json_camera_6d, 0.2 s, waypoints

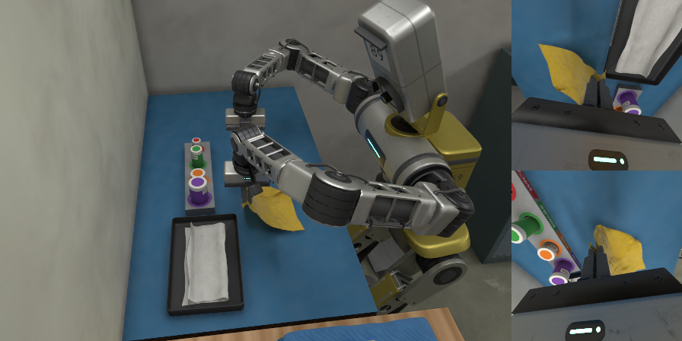R -30 -68 1300, 0 81 59, 100 -2 3, 2. L -22 74 1139, -1 68 73, -100 2 -3, 2. Base. Camera 1724, 0 -75 -66
{"right": {"position": [-0.030, -0.068, 1.300], "rotation": [-0.031, -0.590, 0.806, 1.000, -0.018, 0.026], "gripper": 0.002}, "left": {"position": [-0.022, 0.074, 1.139], "rotation": [0.034, 0.729, -0.683, -0.999, 0.015, -0.033], "gripper": 0.002}, "base": [0.000, 0.000, 0.000]}

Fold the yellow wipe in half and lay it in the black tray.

{"right": {"position": [-0.028, -0.076, 1.255], "rotation": [-0.040, -0.583, 0.811, 0.999, -0.023, 0.033], "gripper": 0.003}, "left": {"position": [-0.019, 0.066, 1.095], "rotation": [0.043, 0.735, -0.677, -0.999, 0.028, -0.033], "gripper": 0.003}, "base": [0.000, 0.000, 0.000]}
